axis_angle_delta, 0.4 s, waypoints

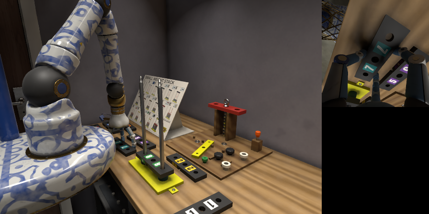R 320 196 18, 0 -1 -100, 100 7 0, 79, tips 0 -31 148, 42 29 148, -52 32 150. Base. Camera 21 -615 431, 52 81 -28, 84 -54 -3

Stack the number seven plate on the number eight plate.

position: 0.0 0.0 2.3; rotation: 0.98 0.21 -0.03 0.2; gripper: 6.4; thumb: 0.0 3.1 -1.4; index: -0.3 -2.7 -0.3; middle: 0.6 -2.5 -0.1
base: 0.0 0.0 0.0
